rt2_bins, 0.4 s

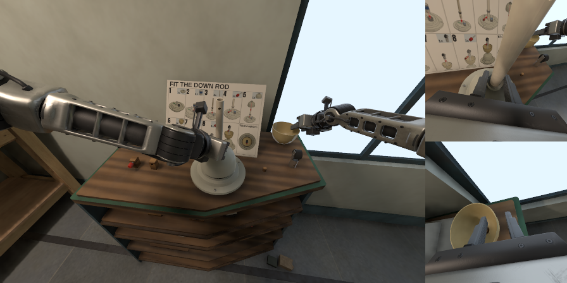R 710 -352 99, 71 7 -70, -2 -99 -12, 40. L 488 3 172, 72 -38 -57, -47 -88 -1, 32. Base. Head 3 38. Camera 126 5 464, 79 4 -62, 5 -100 0

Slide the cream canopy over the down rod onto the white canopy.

0 128 128 128 128 128 128 255 128 128 128 128 128 128 145 128 128 128 128 128
